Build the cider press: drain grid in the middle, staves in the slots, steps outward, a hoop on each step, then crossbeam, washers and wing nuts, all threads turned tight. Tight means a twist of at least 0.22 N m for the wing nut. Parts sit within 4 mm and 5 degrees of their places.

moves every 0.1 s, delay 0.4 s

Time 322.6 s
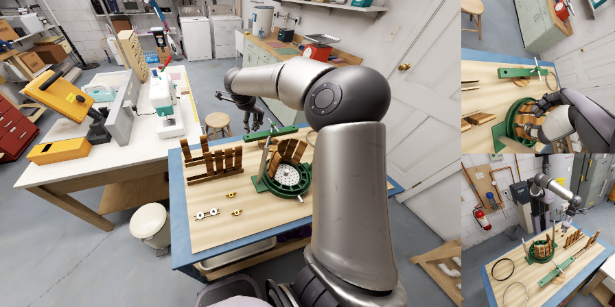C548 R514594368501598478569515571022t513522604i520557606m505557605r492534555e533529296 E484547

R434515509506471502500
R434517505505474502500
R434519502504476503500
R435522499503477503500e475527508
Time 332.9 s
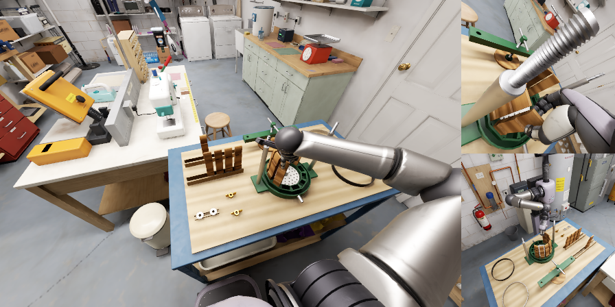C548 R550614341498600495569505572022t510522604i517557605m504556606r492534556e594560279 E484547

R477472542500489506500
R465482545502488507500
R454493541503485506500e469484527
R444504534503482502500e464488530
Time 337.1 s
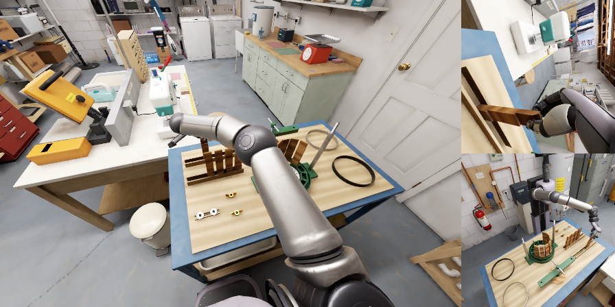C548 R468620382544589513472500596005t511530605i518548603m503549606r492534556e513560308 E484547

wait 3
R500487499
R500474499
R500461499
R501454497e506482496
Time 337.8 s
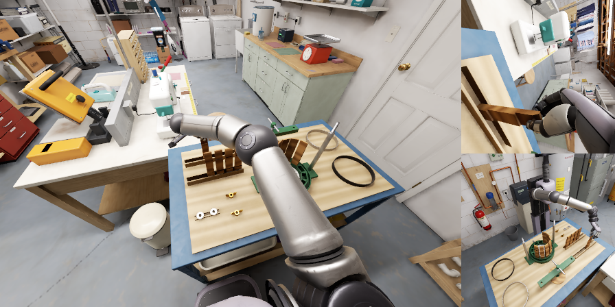C548 R468620382544589513472500596005t511530605i518548603m503549606r492534556e513560308 E484547

R505445494500502501500
R509438490500503503500
R516434485499504504500
R521434480499505505500e529464490
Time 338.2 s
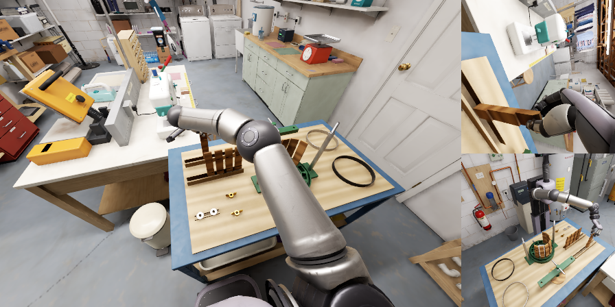C548 R468609382544589513472500596005t511530605i518548603m503548606r492534556e514555307 E484547

R527439474498506506500
R532444470498507507500
R538452465498508508500
R542459461498508508500
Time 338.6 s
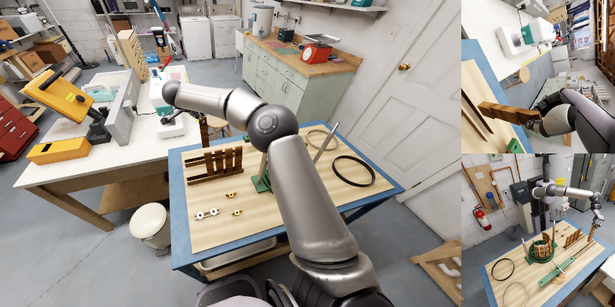C548 R473587378540591510476499597005t511530605i518548603m503548606r492534556e521543304 E484547

R547470457497508507500e559480479
R550480454496508506500e561488479
R552491453496508506500e563496478
R553500454496508505500e561501477
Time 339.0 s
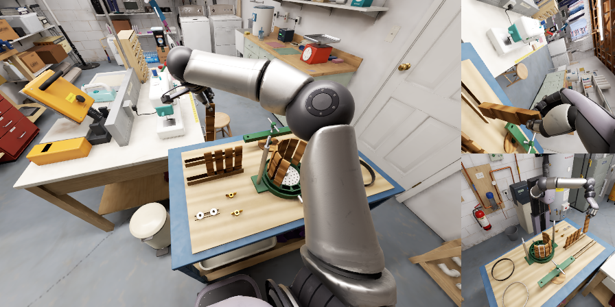C548 R485570367532594506485499599005t511530605i518548603m503548606r492534556e537532299 E484547

R553509455496507504500e560508476
R553516457495507502500e557515477
R552522460496507501500e554522477
R553527463496507500500e552529478
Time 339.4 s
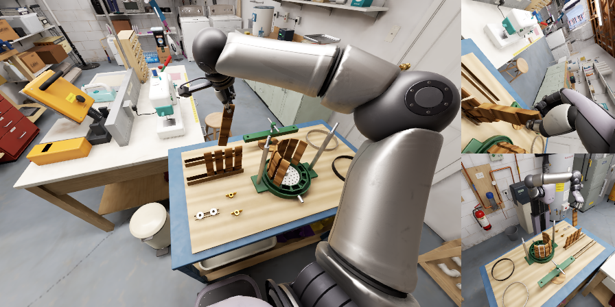C548 R502566351525597499494502600005t511530605i518548603m503548606r492534556e559529291 E484547

R553531467497507499500e549535478
R553534471497507498500e546542480
R553538478498506495500e541551484
R552540485500506493500e536558486
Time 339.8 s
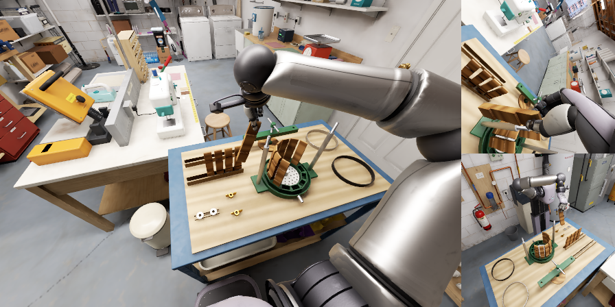C548 R521572337523597494502506600005t511530605i518548603m503548606r492534556e579536283 E484547

R552543495501506490500e528558487
R550544503502507488500
R546544512503507486500
R539542517503508485500
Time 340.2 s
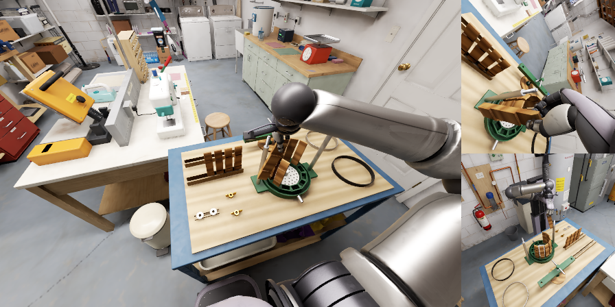C548 R540585328526596490509508599005t511530605i518548603m503548606r492534556e594553277 E484547

R523535518502507488500
R508526515501505493500
R498515510501503497500
hold
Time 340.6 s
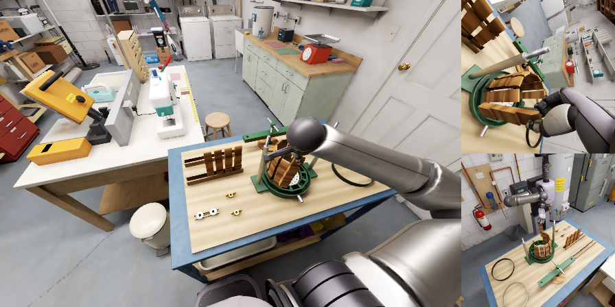C548 R557600331539592490518503598005t511530605i518548603m503548606r492534556e599568273 E484547

hold
hold
R498500502496500501500
R495501505493501501500
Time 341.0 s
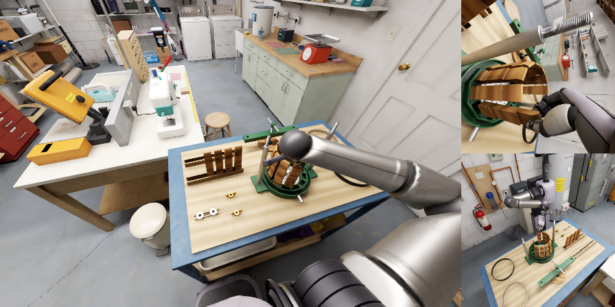C548 R559607335544589489524500597005t511530605i518548603m503548606r492534556e598566275 E484547

R495502505494501501500
R496502503
R498504500
R500506499
